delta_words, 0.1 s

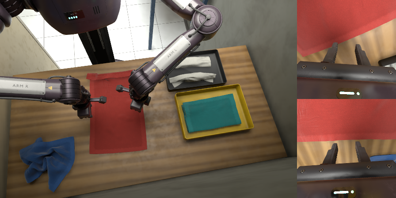R -243 914 258, 0 100 0, 15 0 -99, 42. L -9 914 290, 0 100 1, 36 0 93, 42. Base. Camera 1012, 3 94 33, 100 -3 0

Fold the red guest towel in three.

R right 2 down 2 near 10 L left 2 down 3 near 11 ccw 9 B500500500
